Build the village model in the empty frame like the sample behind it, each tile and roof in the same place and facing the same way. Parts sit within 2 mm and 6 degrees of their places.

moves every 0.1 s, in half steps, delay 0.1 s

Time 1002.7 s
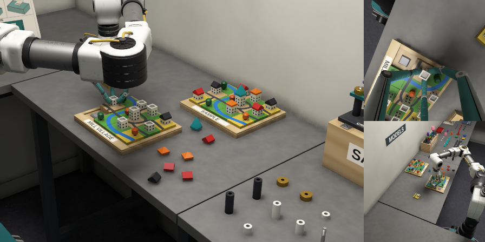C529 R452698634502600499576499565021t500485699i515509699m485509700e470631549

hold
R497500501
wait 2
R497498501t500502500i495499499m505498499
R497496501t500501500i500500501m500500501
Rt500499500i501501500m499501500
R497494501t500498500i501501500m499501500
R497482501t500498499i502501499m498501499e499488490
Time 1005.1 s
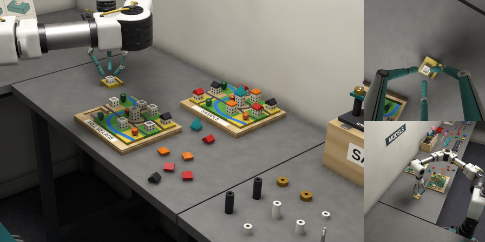C529 R443697682500600499581500558035t500476700i520512700m479512700e470629598

hold
hold
hold
R497510501
R497522501
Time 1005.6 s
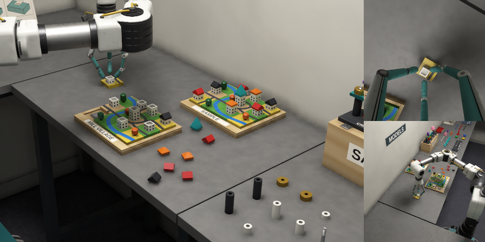C529 R443699682500600500581500558035t500476700i520512700m479512700e470630598

R497526501
R496520502
hold
hold
hold
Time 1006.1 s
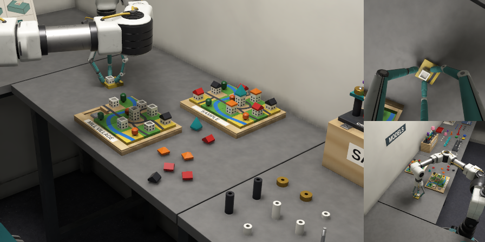C529 R443703682500600500581500558035t500476700i520512700m479512700e470632598

hold
Rt500506500i495497500m505497500
hold
Rt500506500i495497500m505497500
Rt500504500i496498500m505497500
Rt500504498i494497498m506497498
Rt500507497i490495496m509495496
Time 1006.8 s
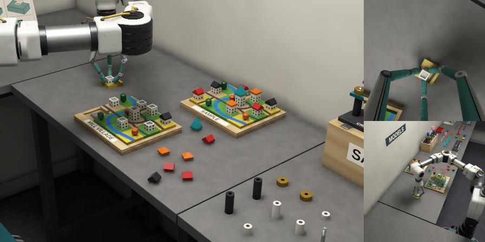C529 R443703682500600500581500558023t500483700i516509700m484509700e470632598

R497492498
R496480495t500505499
R496464484500506500500m509497497
R495450469500518500500
R492442447500532500500
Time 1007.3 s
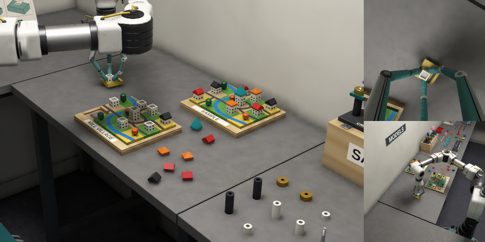C529 R443699681500600500582500557020t500485699i515508699m484508699e471630596

R490442422500550500500
R487448404499566502500
R486456394499582502500e512480402
R488466391497590501500e507482402
R486474390498596499500e503486397
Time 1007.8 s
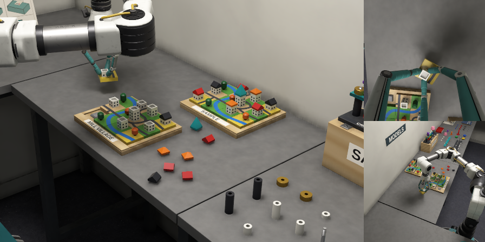C529 R441689663500600501599500516020t500485699i515508699m484508699e473625578

R485482389497598501500e499494392
R486488387500598500500e492498388
R486496387499594502500e487504385
R486504387497584501500e483508380
R487516397497568501500e478512389
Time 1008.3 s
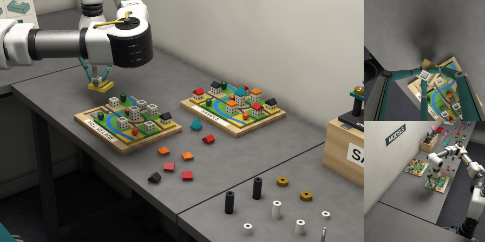C529 R438686638500600501585500448020t500485699i515508699m484508699e471624555

R488530414498552499500
R491540441498534499500
R492540470
R494532490
R498516499499502502500i490497497m509498498
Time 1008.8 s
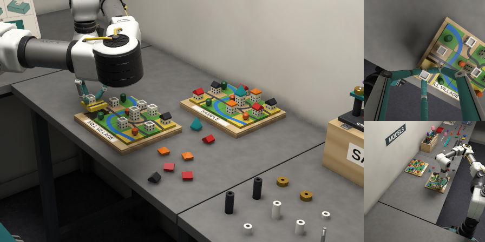C529 R437693624500600500566500424020t500485699i515508699m484508699e468628542

R497506501
hold
hold
hold
R497498501499500497500
R501502503499498495500
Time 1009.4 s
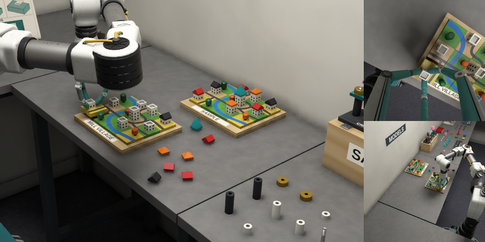C529 R437695624499600500565500424021t500485699i515509699m484509699e468628542

R501506503497496493500
R501508503t500503499m510497497
R499508502
R502506501
R504506500
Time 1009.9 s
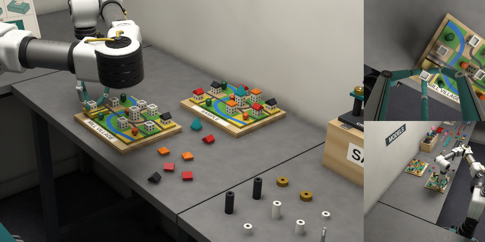C529 R438697624502600498566497425021t500485699i515509699m484509699e469629544

R504508500
R500510500
R497510501
R496508500
hold
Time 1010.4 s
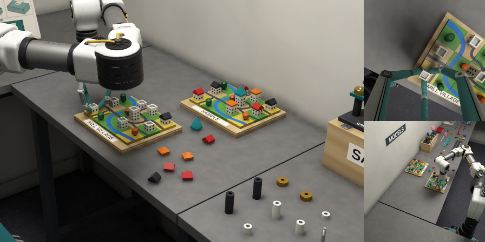C529 R439699624502600498566497425021t500485699i515509699m484509699e469630543

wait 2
R497498501t500502499i494498498m506498498
R497496501t500501500i499500500m501500500
Rt500499500i501500500m499500500
R497492501t500498500i501501500m499501500
R497480501t500498500i501501500m498501500
R499464497500502500500t500497500i502501500m498502500
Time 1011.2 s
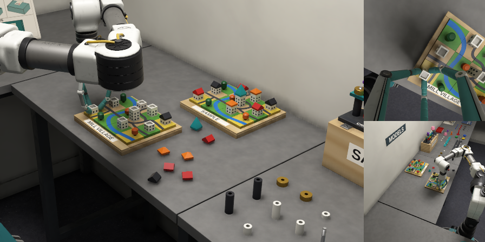C529 R438699624502600498566497425024t500484699i516510700m482510700e469629543

R511450478502504501500t500493500i505503500m495503500
R528444454502508501500t500493501m497502500
R549452422502514501500
R562466400501520503500
R573480385501526503500t500499500
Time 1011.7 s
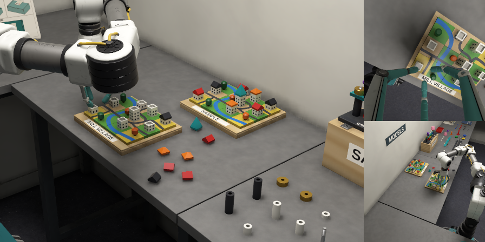C529 R444690615501600499562499422037t500476700i521513700m478512700e462628527

R575490382501530503500
R574498379500532500500
R573504381500532500500
R573508381498532499500
R575512382498532499500e413514420
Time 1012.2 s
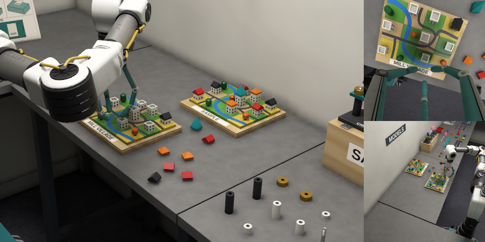C529 R460689590499600500543501410037t500475700i522513700m478512700e442630502

R575516382498534499500e419514433
R574520383498532499500e426516444
R574522383499530497500e433508456
R571526384499526497500e441510463
R566528393498520499500
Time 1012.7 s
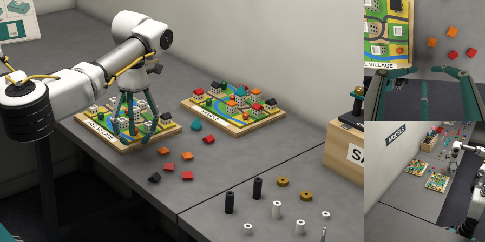C529 R477693564499600500521501402037t500475700i522513700m478512700e427632490

R557528408498514499500
R541526431498508499500
R527524455
R513514478499502497500
R503506490
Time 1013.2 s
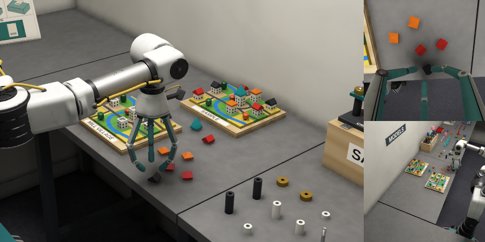C529 R487699547499600500512500401037t500475700i522513700m478512700e422633488

hold
hold
hold
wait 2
R498496503
hold
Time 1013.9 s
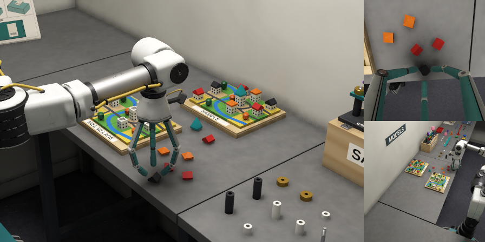C529 R488700547500600500512500401037t500475700i522513700m478512700e421633487

hold
R497496501
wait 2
R496516500
R496532500
R496538500
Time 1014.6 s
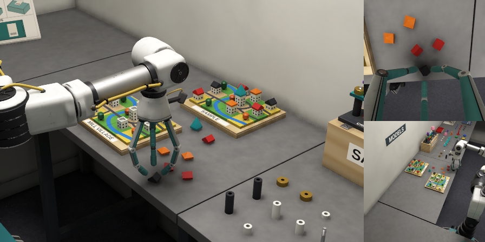C529 R488700547500600500512500401037t500475700i522513700m478512700e422632487

R497526501
R497514501
hold
hold
hold
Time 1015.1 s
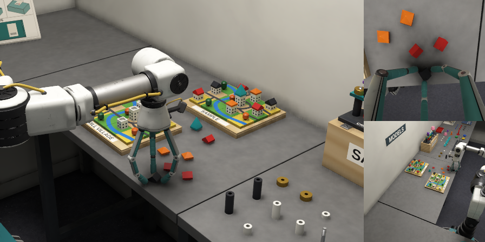C529 R488706547500600500512500401037t500475700i522513700m478512700e421632487

Rt500503500i497498500m503498500
Rt500506500i495497500m505497500
hold
Rt500506500i495497500m505497500
Rt500504498i496497498m505497498
Ri495497498m506496498
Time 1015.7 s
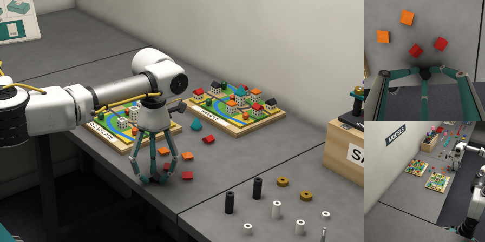C529 R488706547500600500512500401027t500480700i517510700m482510700e421632487

R497494501
R495484504
R493470512500502500500
R484456530500510500500e514504508
R476448553500522500500e524502514
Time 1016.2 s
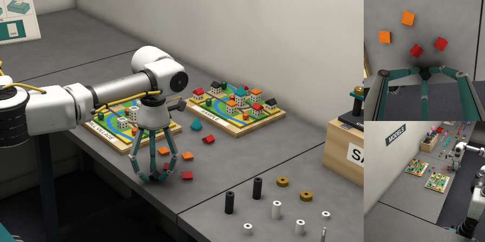C529 R487704548500600500511500401026t500480699i516509699m483510700e422632488

R465446579500540500500e534502518
R458448598500556500500e548498529
R453454611500572500500m505496498e559496537
R450464615500586500500
R449470617500594500500t500504499i495498498
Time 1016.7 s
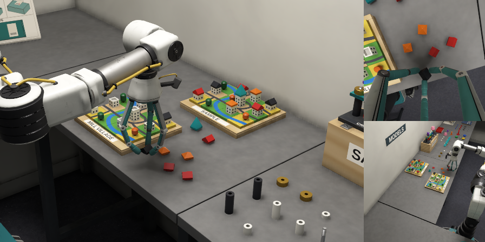C529 R481694564500600500481500402026t500480699i516509699m483510700e430632492

R448472618500598500500m505496498
R447476617500598500500
R447480620502598501500
R447484620502598501500
R447488620502598501500
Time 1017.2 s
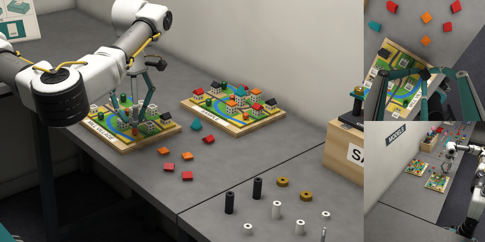C529 R470689592500600499418500443026t500480699i516510699m483510699e449629509

R447490620500598500500e571484596
R446494619500596500500
R446498619500588500500
R448504616500576500500
R453512607502560501500
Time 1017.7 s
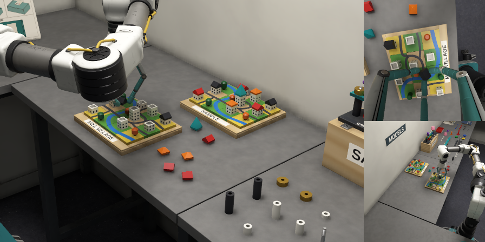C529 R459688617500600499400500509026t500480699i516510699m483510699e465627534

R459516592502544501500
R467520567503526499500e521502559
R479522543e512504535
R489516522i497497499e503500514
Re500502500
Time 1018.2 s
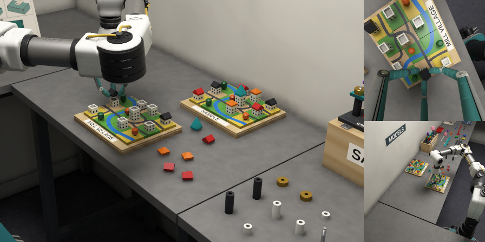C529 R452692634500600500406500534026t500480699i516510699m483510699e470627548

hold
hold
hold
hold
R496498500
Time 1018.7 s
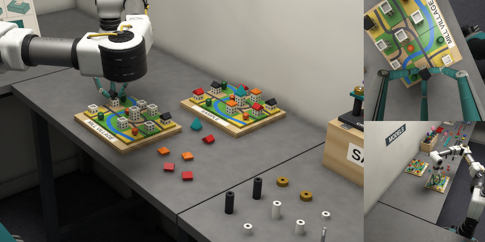C529 R452693634500600500406500534026t500480699i516509699m483510699e470627548

R497500501
R500504500i496499499m506495497
R500506500
R500508500
R497508501
R497508501
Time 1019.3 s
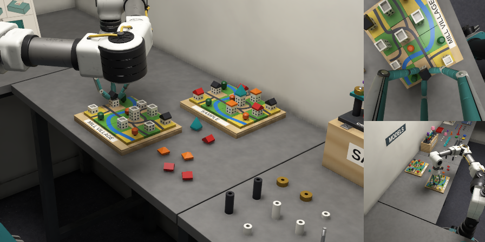C529 R453694634500600500406500533026t500480699i516510699m483509699e470627548

R497508501
R497508501
R497506501
hold
hold
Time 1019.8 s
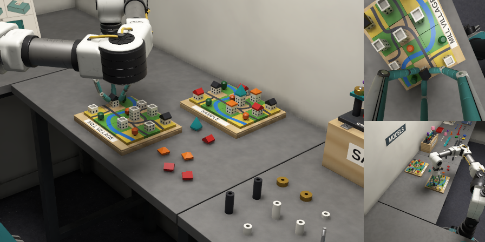C529 R453696634500600500406500534026t500480699i516510699m483509699e470628548

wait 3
R496500500i497497499m506496498
hold
hold
Rt500502500i498499500m503498500
R498498499t500501500i500501500m499500500
R498496499t500499500i501501500
R498492499t500498500i502501500m499501500
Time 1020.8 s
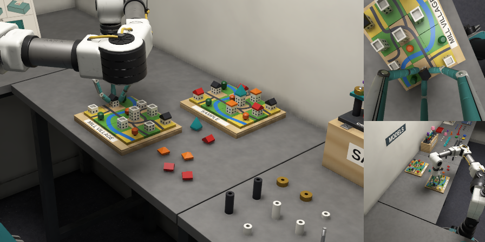C529 R453696634500600500406500533028t500479699i516510699m482510699e470628548

R497482501t500497500i502501500m499501500
R499468497i502501500m498501500
R507452483500498500500i502501500
R520442466500494500500t500499500i503502500
R541446438500490500500t500499500m499501500
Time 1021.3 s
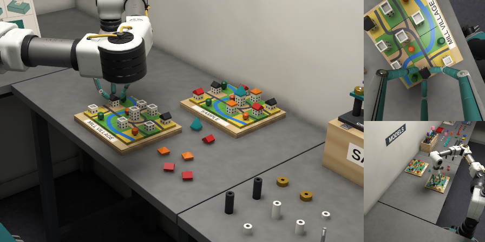C529 R454691633500600500406500533034t500476699i519511699m480511699e469626545

R557462415500486500500t500499500
R568480401498482499500t500499500
R573494397498478499500m499501500
R571504396498476499500
R571512396500474500500
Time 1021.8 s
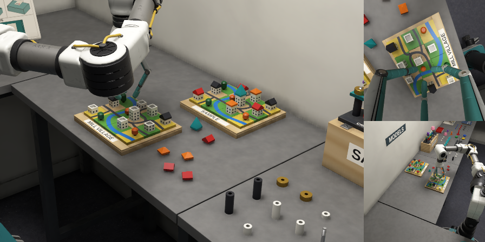C529 R467685614500600500402500521037t500475699i521513699m478513699e461628525

R570518397500474500500
R569524399498474499500
R571530400498478499500
R567538403498480499500
R559542412499484497500
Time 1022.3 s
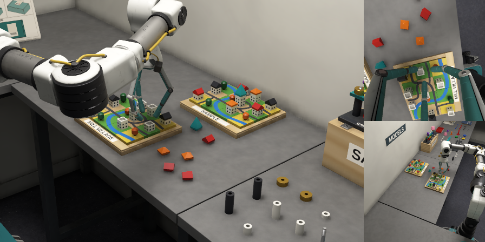C529 R483690592499600500400499503038t500475699i521513699m478513699e449630509

R548544426499488497500
R532542449
R520536470
R508522486
hold
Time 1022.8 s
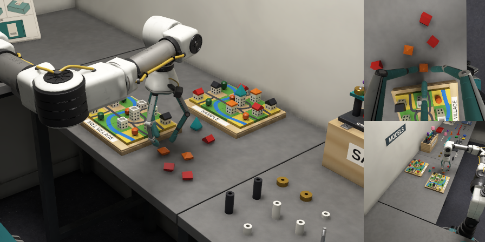C529 R492700579500600500400500496038t500475699i522513699m478513699e444631504

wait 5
R496496502
hold
hold
hold
R497514501
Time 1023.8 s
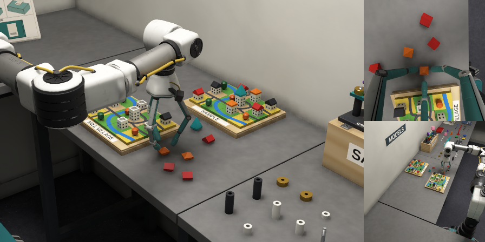C529 R492701579500600500400500496038t500475699i522513699m478513699e444631504

R499530502
R500534500
R498526499
hold
hold
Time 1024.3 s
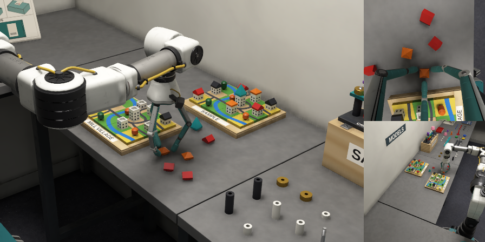C529 R492706579500600500400500496038t500475699i522513699m478513699e444631504

R497498501
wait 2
Rt500504500i496498500m504498500
Rm508495500
Rt500504500i496498500m503498500
Rt500504500i496498500m503498500
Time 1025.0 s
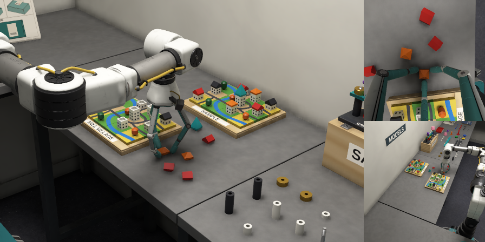C529 R492706579500600500400500496029t500478699i518511699m483510699e444631504

Rt500504500i496497500m502499500
Rt500502499i498498499
Rt500504498i495496497m505497498
Ri495496498
R496490502t500505499i494495498m506497498
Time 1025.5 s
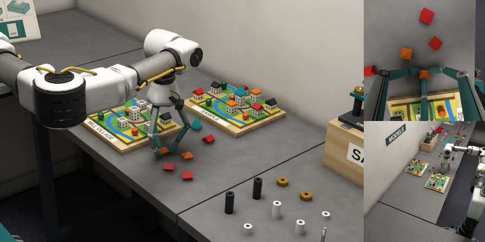C529 R492706579500600500400500496025t500480699i517510699m485509699e444631504

R495478504i495496499m504498499
R495458513500498500500t500504500
R490442529500496500500
R485432552500494500500t500504499
R478430576500492500500
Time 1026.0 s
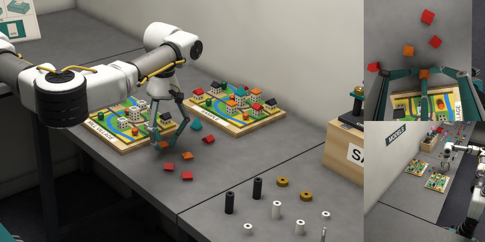C529 R491700582500600500400500495025t500480700i517510699m485509699e447631506

R473434596500488500500e553488559
R471444608500484500500e558482571
R468456613500484500500
R468470616500486500500
R469486612500488500500
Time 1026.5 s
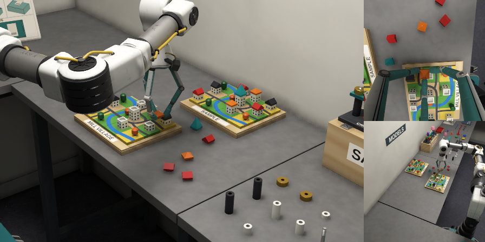C529 R486688603500600500401500486025t500481699i517510699m485509699e459628522

R470502601500490500500
R476516579
R484526551
R491524527
R494514510
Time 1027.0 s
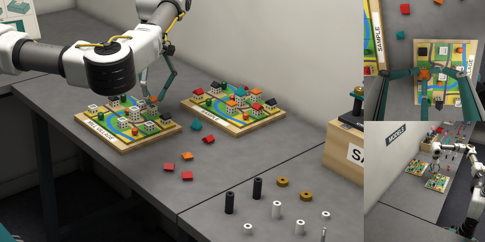C529 R482690621500600499402500480025t500481699i517510699m485509699e466628535

hold
hold
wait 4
R498498499
hold
Ri495495498
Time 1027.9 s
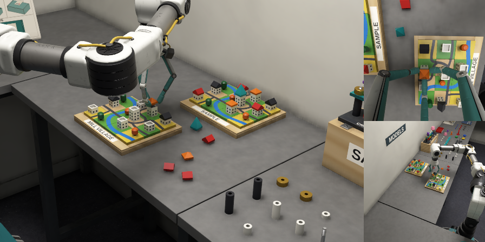C529 R482692621500600500402500480025t500481699i517510699m485509699e466628535

hold
hold
R496498500
R497500501
R497504501
R497506501
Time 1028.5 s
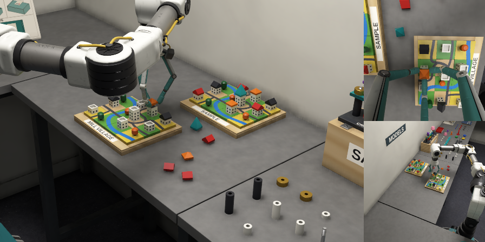C529 R482692621500600500402500480025t500480699i517510699m485509699e466628535

R497508501500498500500
R497508501i494495498m503498500
R497508501
R497508501
hold
